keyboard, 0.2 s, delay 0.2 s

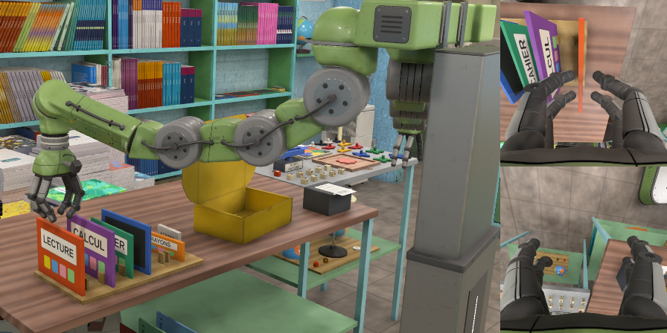R 550 513 2158, 0 100 0, -55 0 -83, 126, tips 18 -74 147, 18 74 147, -18 74 147, -18 -74 147. L -411 490 1408, 0 100 0, -69 0 -72, 25, tips 18 21 147, 18 -20 147, -18 -20 147, -18 20 147. Base. Camera 675, 1 25 97, 100 -4 0

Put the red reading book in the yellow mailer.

L> d1 f18 w2 x1 thumb 0 -1 0 index 0 2 0 middle 0 2 0 ring 0 -2 0
